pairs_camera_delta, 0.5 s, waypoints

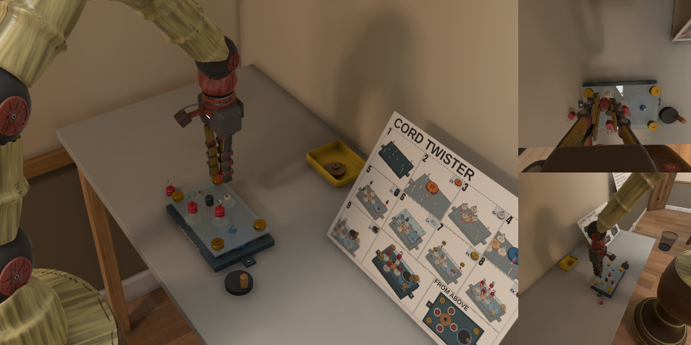R -76 -5 1452, 1 76 65, 54 54 -64, 19. Base. Camera 1034, -1 -77 -64

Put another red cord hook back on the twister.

position x=+6 y=+20 z=+8 rotation rx=-0.5 ry=+0.1 rz=-0.2 grip=-19 | base forward=+0 left=+0 turn_left=+0.0
